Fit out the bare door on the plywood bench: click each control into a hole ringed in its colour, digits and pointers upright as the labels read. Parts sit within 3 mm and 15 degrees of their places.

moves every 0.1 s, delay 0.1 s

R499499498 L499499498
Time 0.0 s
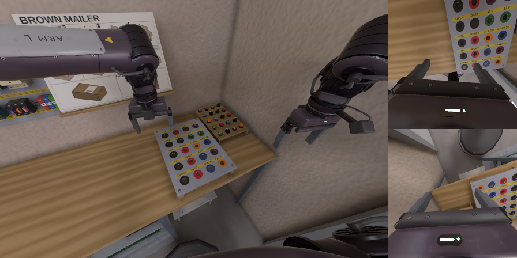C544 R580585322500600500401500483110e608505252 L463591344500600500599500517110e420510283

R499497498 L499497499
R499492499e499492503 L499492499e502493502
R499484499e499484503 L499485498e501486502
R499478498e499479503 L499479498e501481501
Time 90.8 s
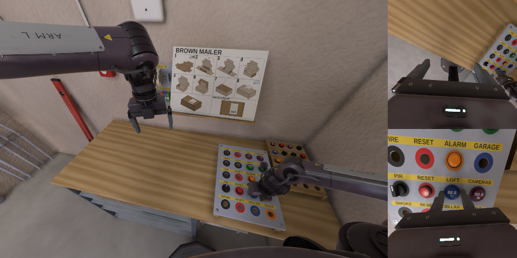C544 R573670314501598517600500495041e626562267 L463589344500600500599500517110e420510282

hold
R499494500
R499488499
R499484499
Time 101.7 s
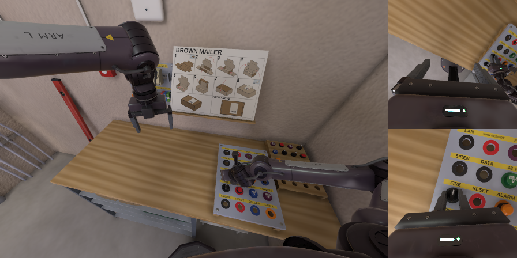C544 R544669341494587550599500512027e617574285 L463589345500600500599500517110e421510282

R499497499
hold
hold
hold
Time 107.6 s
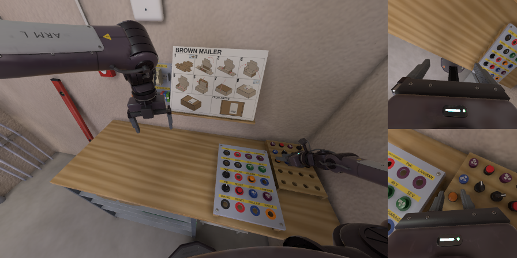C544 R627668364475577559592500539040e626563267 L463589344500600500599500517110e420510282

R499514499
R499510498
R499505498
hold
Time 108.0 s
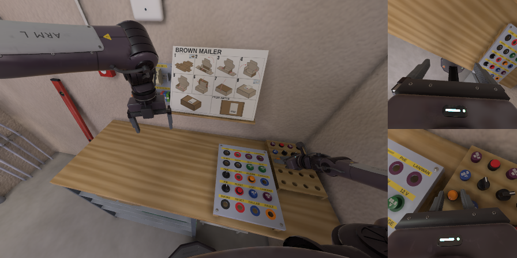C544 R627673364475577559592500539040e625566269 L463589344500600500599500517110e420510282

hold
R499498499500500500460
hold
hold
hold
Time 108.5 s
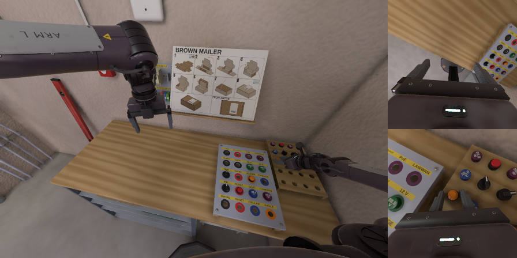C544 R627673364475577559592500539038e625566269 L463589344500600500599500517110e420510282

hold
hold
hold
hold
R500490499
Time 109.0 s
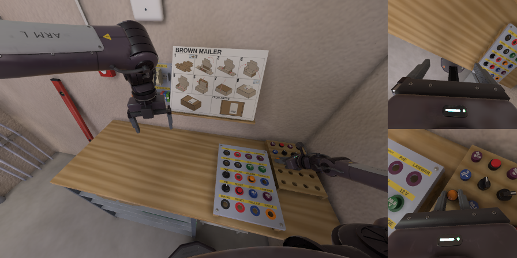C544 R627673364475577559592500539028e625566269 L463589344500600500599500517110e420510282

R500480499
R499471498
R497467496
R492471486500498500500
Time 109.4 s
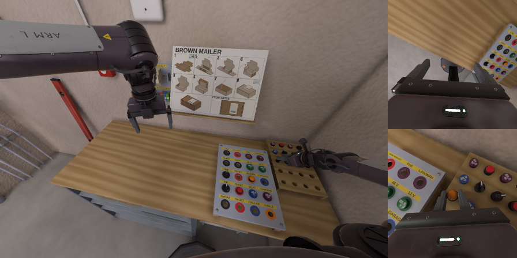C544 R626662364475577559592500539028e627560263 L463589344500600500599500517110e420510282

R485479474500495500500
R477485463500491501500e504484474
R472489455500488501500e502484472
R470491452500486500500e500483474
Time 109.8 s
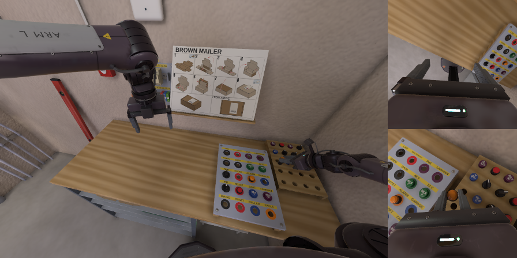C544 R617654349468577556587500550028e628551251 L463589344500600500599500517110e420509282

R470494450500485500500e499484476
R469496450500484501500e498484480
R469497451500483501500
R470500450500482500500
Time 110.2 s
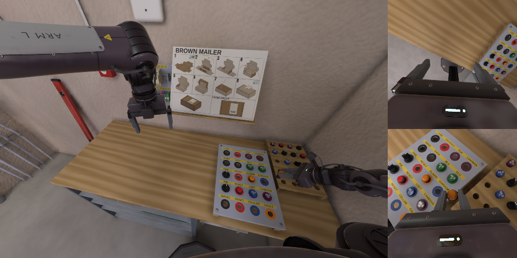C544 R604653328456576547572500569028e627543242 L463589344500600500599500517110e420510282

R470501450500483500500
R470502450500484500500
R471503451500486500500
R474504457499489500500e497493494
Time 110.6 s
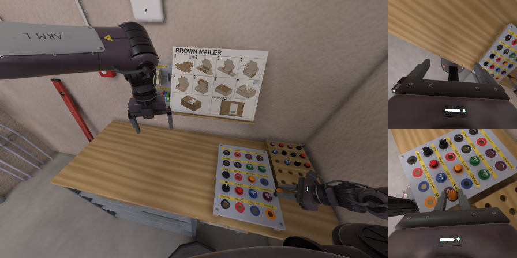C544 R593654309447577536556499583028e625538238 L463590344500600500599500517110e420510282

R478506464499492500500
R484507474500494501500
R490507482
R494505490500499500500
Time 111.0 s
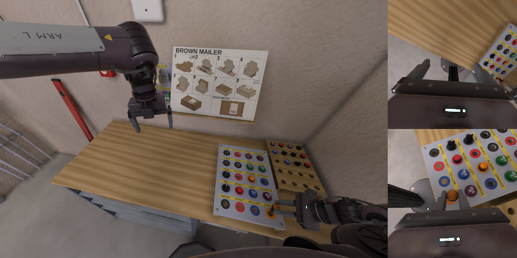C544 R584657295443576530546500589028e625535237 L463589345500600500599500517110e420510283

R497504495
hold
hold
hold
hold
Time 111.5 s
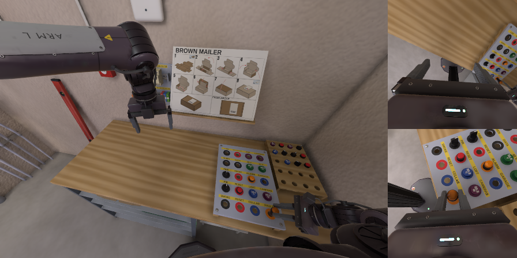C544 R583658294443577529546500589028e625535238 L463589345500600500599500517110e420510283

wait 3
R500502499
R500505499
R500508499
R499510499
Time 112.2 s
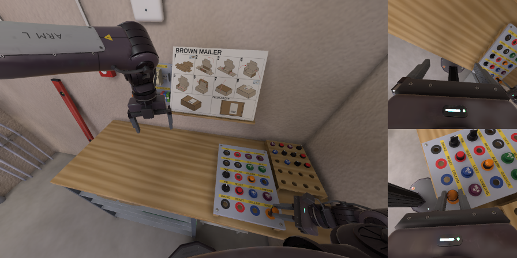C544 R584660294443577529546500589028e625536239 L463589345500600500599500517110e420510283

R499513499
R499516499
R499516499
R499514499
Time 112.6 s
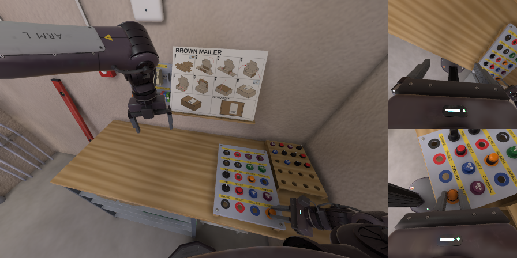C544 R584667294443576529546500589028e627541243 L463589345500600500599500517110e420510283

R499511499
R500510499
R500510499
R500510499499500498500
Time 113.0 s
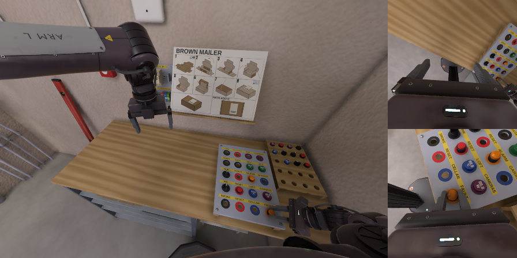C544 R584669295442575530546500589028e628544247 L463589345500600500599500517110e421510284

hold
hold
R500506499
R500502499
R500499499
